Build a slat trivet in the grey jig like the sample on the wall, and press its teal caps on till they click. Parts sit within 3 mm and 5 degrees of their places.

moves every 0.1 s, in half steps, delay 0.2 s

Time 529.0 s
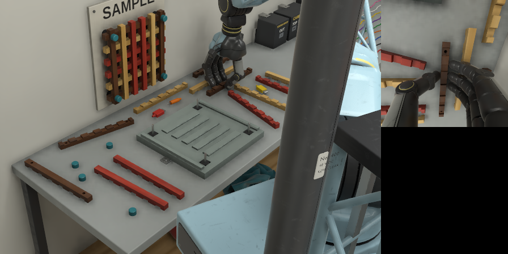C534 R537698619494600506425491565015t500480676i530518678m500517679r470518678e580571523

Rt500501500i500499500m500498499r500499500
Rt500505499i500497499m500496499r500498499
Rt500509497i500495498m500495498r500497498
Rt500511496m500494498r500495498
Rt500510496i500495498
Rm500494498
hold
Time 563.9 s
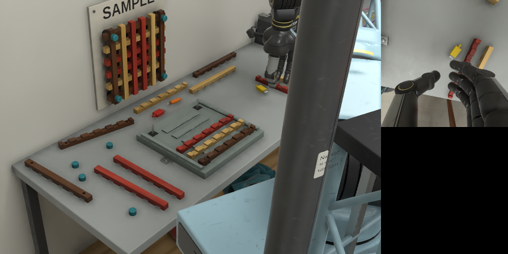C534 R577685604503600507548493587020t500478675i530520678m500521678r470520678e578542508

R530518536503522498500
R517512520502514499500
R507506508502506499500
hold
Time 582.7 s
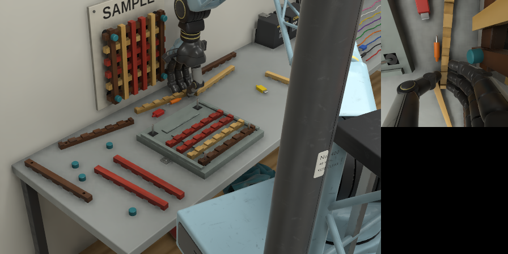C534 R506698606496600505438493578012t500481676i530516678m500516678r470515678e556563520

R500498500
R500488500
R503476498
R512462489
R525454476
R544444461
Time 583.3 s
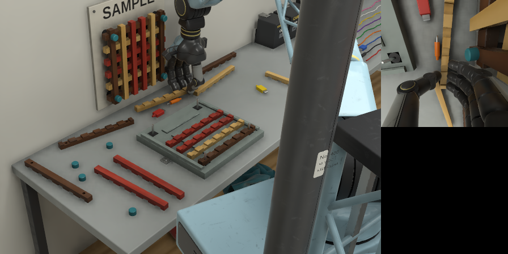C534 R506695606496600506438493578012t500481676i530516678m500516678r470515678e557561520

R556438445e552424458
R552444426497494499500
R539460412497488499500
R518480399497482499500
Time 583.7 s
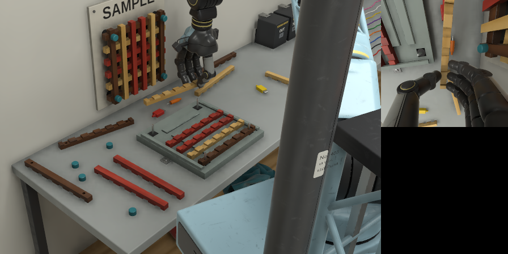C534 R516683596496600506438493578012t500481676i530516678m500516678r470515678e563548513

R506498395496480498500
R500522412496482498500
R496538438497486499500
R499540466497492499500
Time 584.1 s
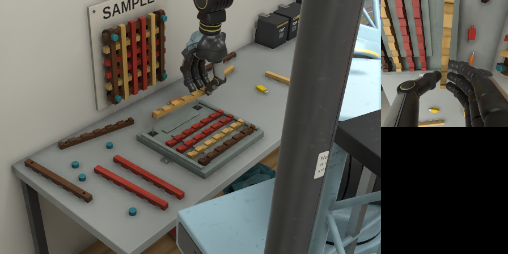C534 R519680576496600505428494569012t500481676i530516678m500516678r470515678e569533502

R501532486
hold
R500506500
hold
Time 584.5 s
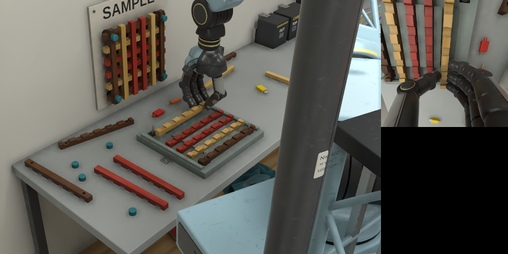C534 R519687569497600504425495566012t500481676i530516678m500516678r470515678e568533502

hold
R500502500
R500506500
R500508500
R500510500498498501500
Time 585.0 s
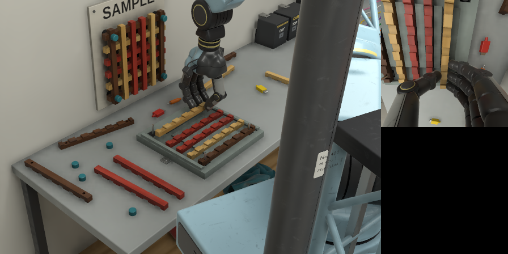C534 R519688569497600503425495566012t500481676i530516678m500516678r470515678e568534503

R500508500
R500508500
R500508500501500502500
R500508500
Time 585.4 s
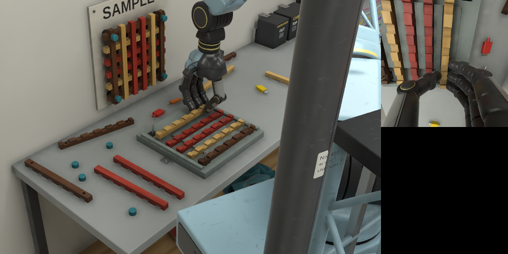C534 R519690569496600502424495565012t500481676i530516678m500516678r470515678e568536504

R501506502
R500506500
R499506498
hold
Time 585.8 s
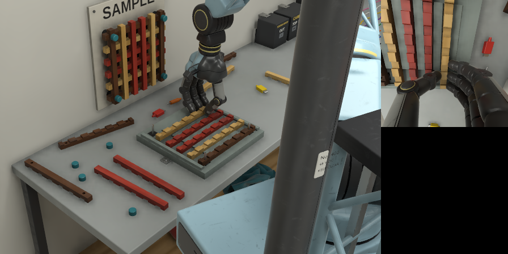C534 R519691570495600503424495565012t500481676i530516678m500516678r470515678e568536505

hold
Rt500505498i500497499m500498499r500497499
Rt500499500i500499500m500499500r500499500
Ri500501500m500501500r500501500
Rt500499500
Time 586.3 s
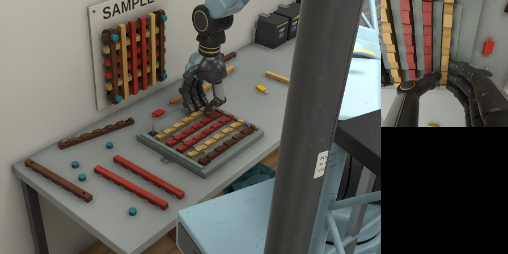C534 R519692569495600503424495565012t500481676i530516678m500516678r470515678e568537505

Rt500499500i500501500m500501500r500501500
Rt500498500i500501500m500501500r500501500
Ri500502500m500502500r500502500
Rt500497501
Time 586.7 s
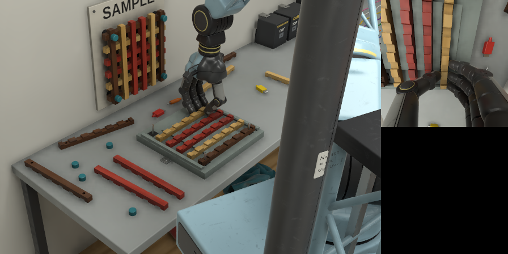C534 R519692569495600503424495565014t500480675i530518679m500517678r470517679e568537505

Rt500497501m500501500r500501500
R500498500t500496501
hold
R500498500
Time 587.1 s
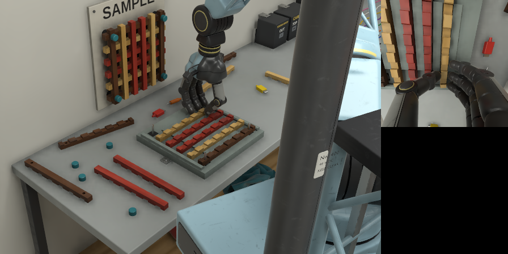C534 R519692569495600503424495565016t500480675i530519679m500519678r470519679e568537505

Rt500497501
hold
hold
R500490500t500494501i500504500m500503500r500504500
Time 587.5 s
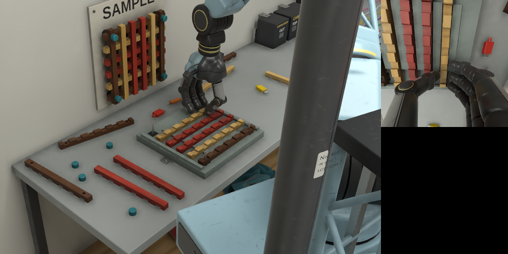C534 R519691570495600503424495565018t500478675i530520679m500519678r470519679e568537505

R500476500t500489501i500507500m500507500r500508500
R495462499t500487500i500510499m500510500r500511499
R487456494t500489499i500511499m500512500r500512499
R466466481499504498500t500491499i500511499m500512500r500512499e486480483
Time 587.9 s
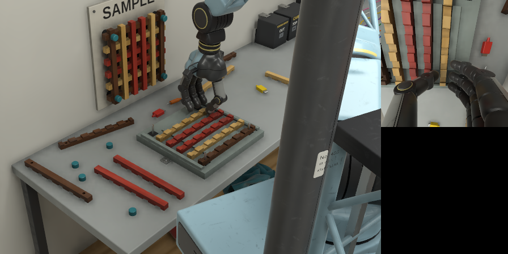C534 R519689570495600503424495565025t500473676i530523679m500522678r470522679e568535504

R441480470499506498500t500491500i500511500m500512500r500512500
R415492457499506498500t500489500i500512500m500512500r500511500
R398496448499508498500t500488500i500512500m500512500r500511500
R390496441499510498500t500488500i500512500m500512500r500512500
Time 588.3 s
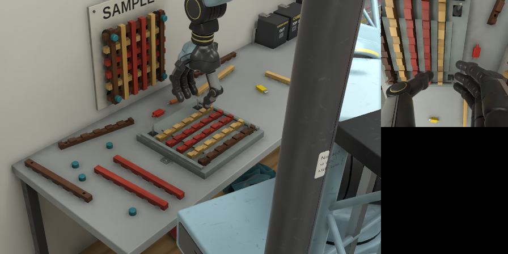C534 R512682566496600503426495567052t500461676i530536678m500536678r470536678e565531500

R387496441499510498500t500488500i500512500m500511500r500512500
R387498441499510498500t500488500i500512500m500511500r500512500
R387500441499510498500t500487500i500511500m500511500r500511500e426504485
R389502440497508499500t500487500i500511500m500512500r500511500
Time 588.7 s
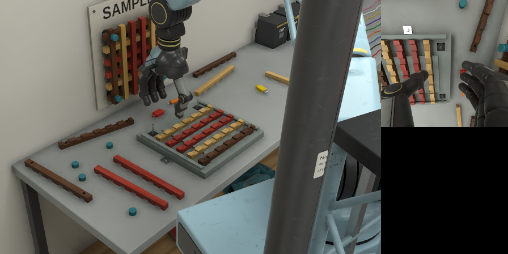C534 R490681555497600503430496572079t500448676i530550678m500550678r470550678e549529497

R390506441497508499500t500491500i500508500r500509500
R390512441499510498500i500505500
R392518442499510498500
R409526451
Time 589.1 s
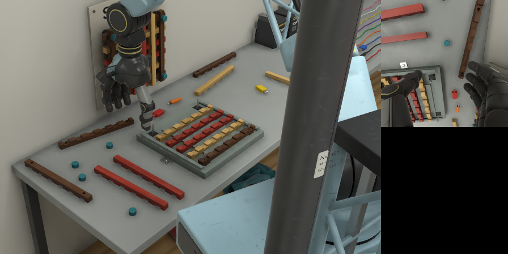C534 R466682543499600501435498576106t500434676i530563678m500563678r470563678e533531494

R431532464500506500500
R459532477m500501500
R480526489
R496514498
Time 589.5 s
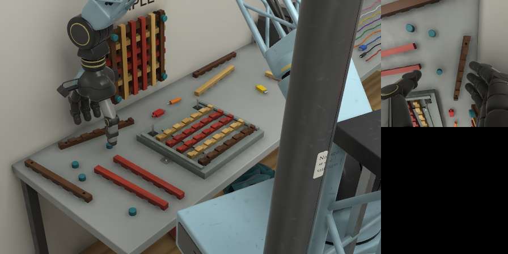C534 R447687533500600501440500580109t500433676i530565678m500565678r470565678e517536491

hold
hold
hold
R499506503
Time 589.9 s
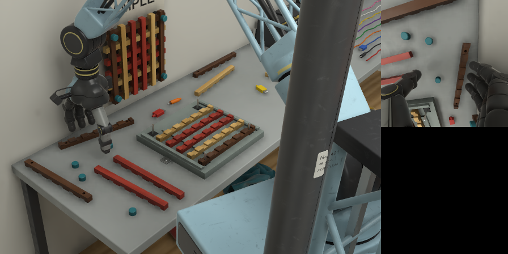C534 R444691531500600501441499580110t500432676i530565678m500565678r470565678e514538491

R496512505
R494524506
R494532506
R496530505
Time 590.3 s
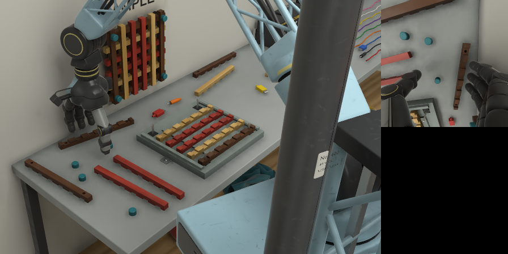C534 R444692532500600501441499580110t500432676i530565678m500565678r470565678e513539492

R499520503
R501508502
hold
hold
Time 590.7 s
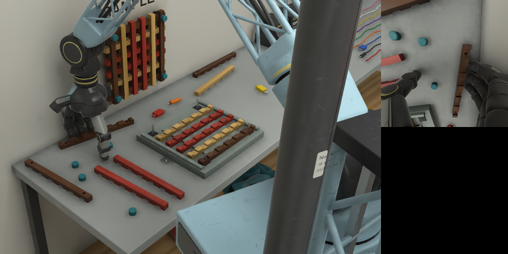C534 R443698533500600501441499580110t500432676i530565678m500565678r470566678e511543494

hold
Rt500502500i500498500m500499500r500498500
Rt500506500i500495500m500496500r500495500
Rt500509500i500492500m500492500r500491500
Rt500511500i500490500m500490500r500489500
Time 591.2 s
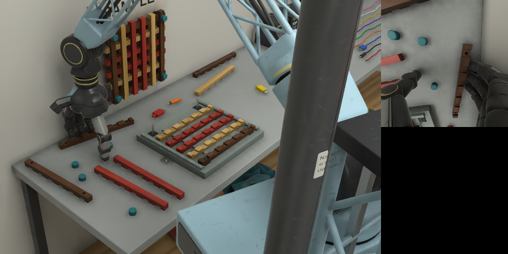C534 R443698533500600501441499580109t500433676i530564678m500565678r470565678e511543494

Ri500489500m500489500r500489500
Rt500506500i500488500m500488500r500489500
Rt500505500i500488500m500488500r500489500
Rt500506500i500488500m500488500r500488500
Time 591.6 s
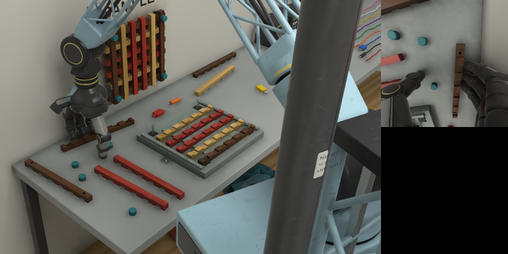C534 R443698533500600501441499580087t500443676i530552678m500553678r470553678e511543494

Rt500507500i500488500m500489500r500488500
Rt500509500i500488500m500489500r500488500
Rt500511500i500488500m500489500r500488500
Rt500512500i500488500m500488500r500488500
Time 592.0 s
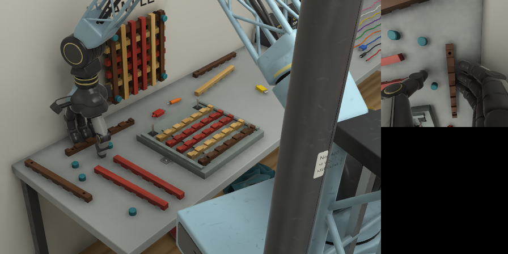C534 R443698533500600501441499580067t500450676i530538678m500539678r470539678e511543494

Rt500512500i500489500m500488500r500488500
Rt500512500i500495500m500494500r500495500
Rt500512500i500495500m500494500r500495500
Rt500512500m500496500r500496500
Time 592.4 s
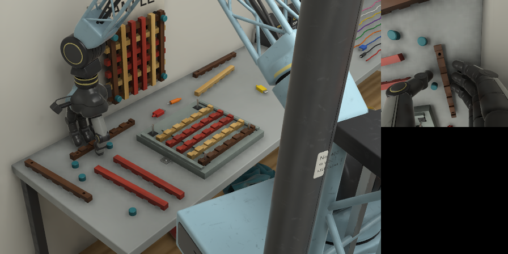C534 R443698533500600501441499580040t500462676i530524678m500526678r470525678e511543494

Rt500503499i500497499m500497499r500497499
Rt500511496i500493498m500492498r500492498
Rt500513495i500492498m500491498r500491498
Rt500516494i500489497m500489497r500489497
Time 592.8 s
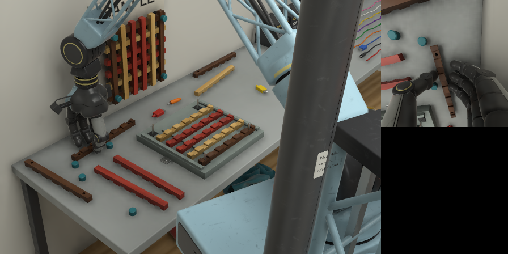C534 R443698533500600501441499580025t500473676i530521678m500521678r470521678e511543494

Rt500510497i500493498m500493498
Rt500506499i500494499r500495499
Rt500503500i500496500m500496500r500497500
Rt500501500i500498500m500498500r500498500
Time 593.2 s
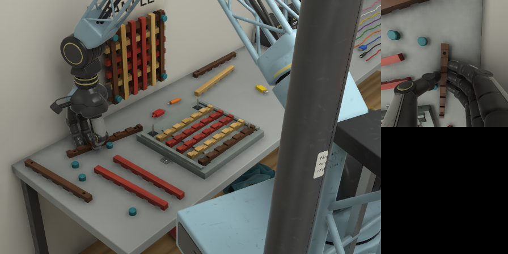C534 R443698533500600501441499580011t500480673i530514676m500515677r470515677e511543494

Rt500499500i500499500m500499500r500499500
hold
Rt500503499i500498499m500498499r500498499
Rt500505499
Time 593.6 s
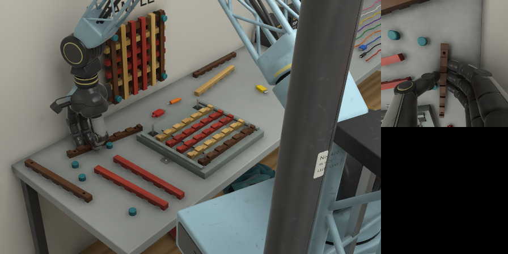C534 R443698533500600501441499580013t500478674i530514677m500514677r470515677e511543494

Rt500506499i500497499m500497499r500497499
Rt500505499
Ri500496499m500496499r500496499
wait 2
Rt500505499m500496499
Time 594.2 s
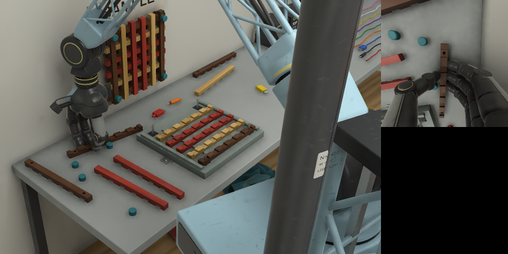C534 R443698533500600501441499580012t500479674i530514677m500514677r470514677e511543494

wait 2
R502490499e511496503
R502474499e516486500
R500450500e521472488
R500432500t500507498i500496499m500496499
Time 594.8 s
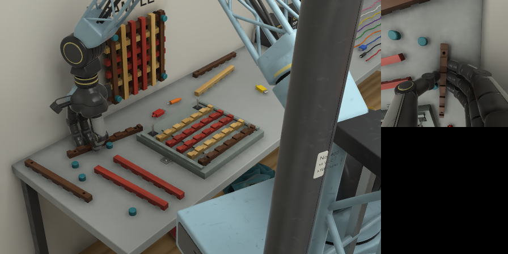C534 R443697533500600501440499580012t500478675i530513677m500513677r470514677e512543494

R513434506498498501500i500497500m500497500r500497500
R534446515498496501500t500504499i500497500r500497500
R547468521500494500500t500497503i500502502m500501502r500501502
R530486512t500499503i500499502m500498502r500499502
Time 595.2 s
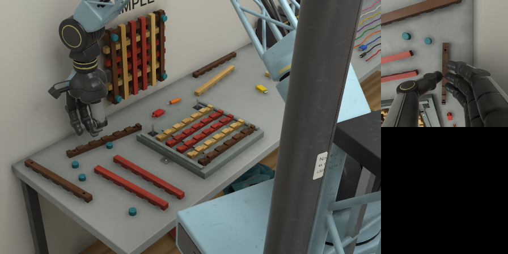C534 R444685533499600501440499580003t500484673i530509676m500510677r470511676e517536491

Rt500500502i500498501m500497501r500498501
Rt500504501r500496500
Rt500505500i500498500
Rt500502500i500504500m500504500r500503500
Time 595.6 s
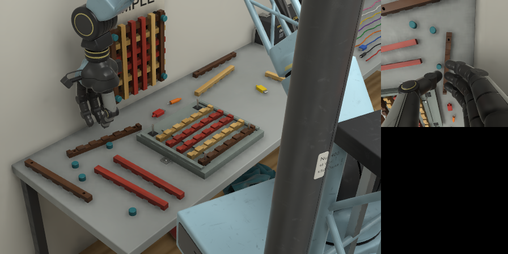C534 R450681536499600501438498578002t500483676i530509678m500508679r470510678e522533491

R494498497t500497500i500508500m500508500r500507500
R485498495501500502500t500493500i500511500m500510500r500511500
R479502491t500491500i500510500m500510500r500510500
R476510491503500501500r500507500
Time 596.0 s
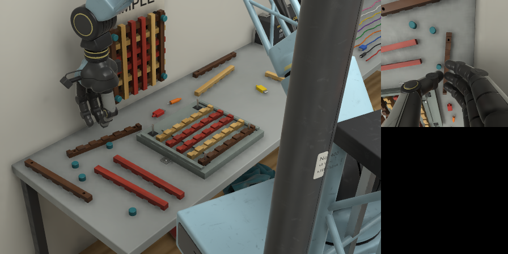C534 R450681536499600501438499578001t500486676i530510678m500510678r470510678e522533491

R479526491503500501500
R483544494
R491546496501500502500
R494534497
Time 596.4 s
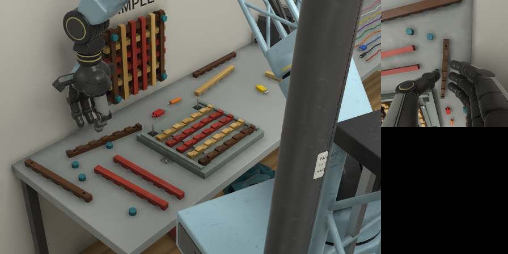C534 R445683534499600503438497578019t500478676i530520678m500520678r470520678e518534490

R499516498
hold
hold
hold
